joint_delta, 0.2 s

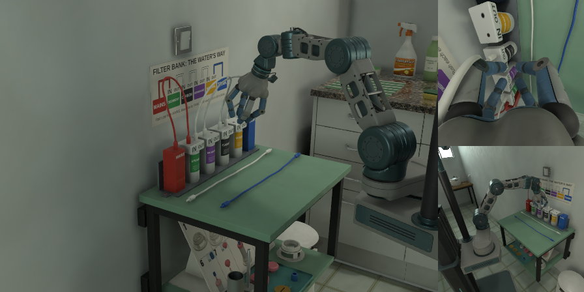R joints -81 86 29 71 -19 57 -130, 627 187 196, 37 14 -92, -76 61 -21, 32, tips 0 -25 158, 26 0 158, 0 25 157, -25 0 157. Torso joints 527. Camera -654 1367 719, 72 -61 -34, -65 -76 1

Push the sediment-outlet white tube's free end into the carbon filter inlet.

R488507484531576501619501i500500501m500500500r500500500
